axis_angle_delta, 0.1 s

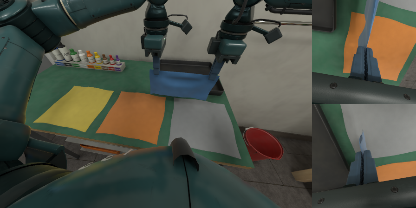R 454 -115 180, 0 0 -100, -100 -1 0, 2. L 450 83 180, -2 -1 -100, -100 0 2, 2. Base. Head 12 49. Camera 106 16 389, 65 13 -75, 20 -98 0

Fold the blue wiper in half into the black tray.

right position: 0.0 0.0 0.0; gripper: 0.1
left position: 0.0 0.0 0.0; gripper: 0.2
base: 0.2 -1.4 0.0
head: 0.1 0.0
